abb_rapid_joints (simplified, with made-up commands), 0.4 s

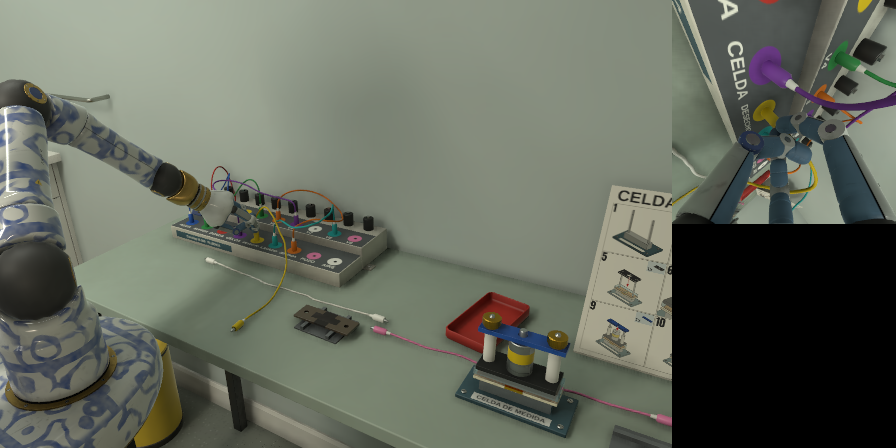R joints -60 50 -46 106 -50 13 112, 635 106 72, 66 -38 -65, 56 -33 76, 9, tips 0 21 117, 7 -5 139, -7 -4 139. Torso joints 537. Base. Camera -262 -752 626, 75 52 -41, 55 -83 -5
MoveAbsJ [-60.4,50.2,-45.7,106.2,-49.8,13.3,112.0], v10, fine, tool0;
g_MoveTo 9.1;
Set_thumb [0.0,21.0,117.2];
Set_index [6.7,-4.6,139.1];
Set_middle [-7.3,-4.2,139.2];
Set_torso [536.8];
Set_base [0.0,0.0,0.0];

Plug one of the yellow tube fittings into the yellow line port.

MoveAbsJ [-60.3,49.9,-45.6,106.2,-49.8,13.5,111.8], v10, fine, tool0;
g_MoveTo 23.8;
Set_index [19.4,2.7,141.6];
Set_middle [-19.9,3.2,141.7];
Set_base [0.1,-0.1,0.0];
